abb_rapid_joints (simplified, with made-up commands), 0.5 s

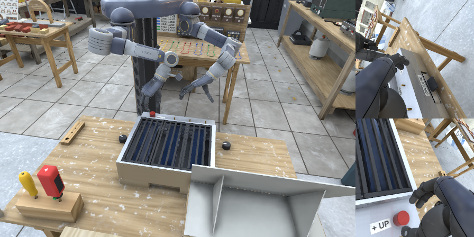R joints 35 99 -104 100 77 -106 147, 456 -240 159, 0 0 -100, 10 -99 0, 40, tips 15 19 125, 24 74 125, 6 74 125, -10 40 66, -21 39 59. L joints 20 76 -78 68 109 -76 -95, 515 -22 159, 26 -22 -94, 65 76 0, 96, tips 15 31 112, 21 -124 112, 4 -125 114, -12 -125 109, -29 -120 89. Torso joints 578. Base. Camera 1248 -620 761, -66 44 -61, 53 85 4
T_ROB_R: MoveAbsJ [34.7,98.9,-104.1,99.7,76.7,-106.0,146.9], v10, fine, tool0;
T_ROB_R: g_MoveTo 40.2;
T_ROB_R: Set_thumb [15.3,19.0,124.7];
T_ROB_R: Set_index [23.6,74.3,125.2];
T_ROB_R: Set_middle [6.0,74.1,124.7];
T_ROB_R: Set_ring [-9.6,40.4,65.8];
T_ROB_R: Set_little [-21.1,39.1,59.2];
T_ROB_L: MoveAbsJ [19.9,76.4,-77.6,67.7,109.1,-75.9,-94.7], v10, fine, tool0;
T_ROB_L: g_MoveTo 96.0;
T_ROB_L: Set_thumb [15.1,30.6,112.0];
T_ROB_L: Set_index [21.3,-123.6,112.2];
T_ROB_L: Set_middle [4.2,-124.7,113.9];
T_ROB_L: Set_ring [-12.5,-124.8,109.4];
T_ROB_L: Set_little [-29.1,-120.4,88.9];
Set_torso [577.6];
Set_base [0.0,0.0,0.0];

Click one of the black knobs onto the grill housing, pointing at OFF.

T_ROB_R: MoveAbsJ [34.5,104.1,-104.6,100.0,81.4,-104.6,146.3], v50, fine, tool0;
T_ROB_R: g_MoveTo 40.4;
T_ROB_R: Set_thumb [15.5,18.6,124.2];
T_ROB_R: Set_index [23.7,74.7,125.2];
T_ROB_R: Set_ring [-9.7,40.4,65.5];
T_ROB_R: Set_little [-20.8,39.0,59.2];
T_ROB_L: MoveAbsJ [19.8,76.4,-77.6,67.6,109.1,-75.9,-94.7], v10, fine, tool0;
T_ROB_L: Set_thumb [14.2,30.6,112.3];
T_ROB_L: Set_middle [4.3,-124.8,113.8];
T_ROB_L: Set_ring [-12.4,-125.5,109.8];
T_ROB_L: Set_little [-29.4,-120.1,89.2];
Set_base [-0.1,0.0,0.0];
